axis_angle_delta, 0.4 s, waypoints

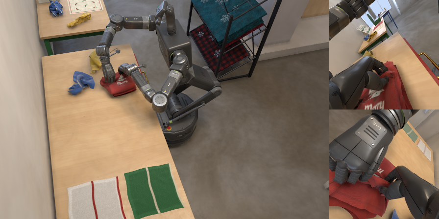R 509 67 857, 3 -17 -99, -17 97 -17, 3, tips 18 42 123, 16 61 126, 4 58 126, -13 52 122, -27 53 109. L 394 40 851, 3 -17 -98, -17 97 -18, 2, tips 17 -41 123, 27 -58 126, 3 -59 126, -13 -52 122, -28 -53 110. Base. Camera 690 1542 2383, -24 -57 -78, -95 31 6

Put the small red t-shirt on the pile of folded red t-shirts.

right position: -0.1 1.6 1.5; rotation: 0.99 0.13 -0.02 4.3; gripper: 0.0; thumb: 0.2 3.3 -1.9; index: 0.4 -2.5 -1.1; middle: 0.1 -1.2 -0.5; ring: 0.0 -0.1 0.0; little: 0.0 0.0 0.0
left position: 0.0 0.0 0.0; gripper: 0.0; thumb: 0.4 -3.3 -1.8; index: -0.7 2.0 -0.9; middle: 0.1 1.2 -0.6; ring: 0.0 0.1 0.0; little: 0.0 0.0 0.0
base: 0.0 0.0 0.0
